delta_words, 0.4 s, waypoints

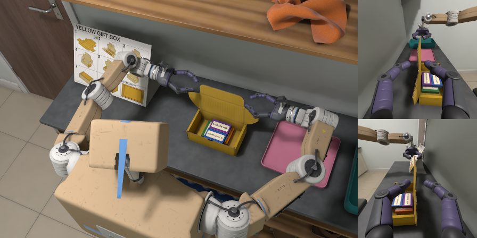R 143 1164 838, -85 14 51, 51 0 86, 28, tips 0 -23 146, 0 22 147. L -76 1166 944, 92 14 -36, -36 0 -93, 30, tips 0 23 146, 0 -23 147. Base. Camera 1397, -9 83 56, 99 11 0

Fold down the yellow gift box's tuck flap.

R left 39 down 1 away 15 tipaway 0 close 15t500507500i500491500 L right 39 near 19 tipaway 0 close 15t500493500i500509500 B500500500
